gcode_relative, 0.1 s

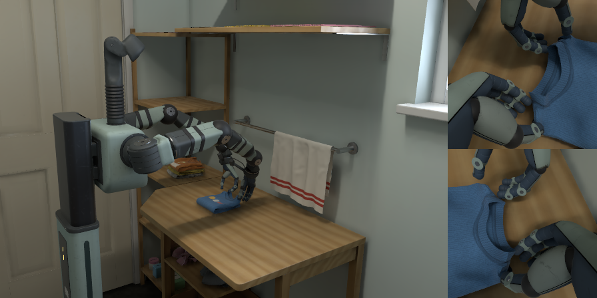R 584 -55 44, -48 -2 -88, 73 54 -41, 26, tips 12 20 104, 18 58 105, 3 59 105, -11 59 102. L 583 59 49, -49 0 -87, -74 53 42, 26, tips 12 -20 104, 18 -59 105, 3 -59 105, -11 -59 102. Base. Camera -489 -1493 726, 54 80 -25, 83 -56 1

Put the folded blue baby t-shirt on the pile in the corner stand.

T1 G91 G1 X3.0 Y-0.6 Z0.6 A0.2 B-1.1 C0.0 S25.9
T2 G91 G1 X3.5 Y0.2 Z0.5 A0.3 B-1.4 C0.0 S25.8
